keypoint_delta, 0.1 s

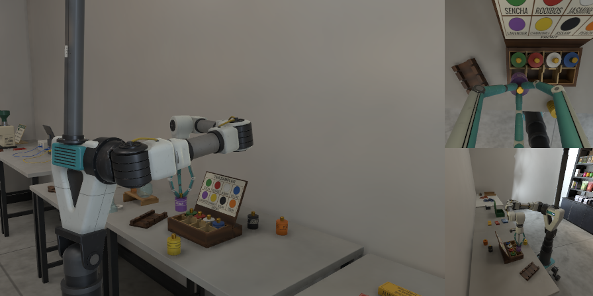R -169 447 1548, 0 100 0, 24 0 -97, 11, tips 0 -9 199, 11 6 199, -12 7 199. Base. Camera 610, 0 16 99, 100 -1 0

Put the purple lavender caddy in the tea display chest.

R499515500503500490497500512t500514495i479489491m522488491 B500500500
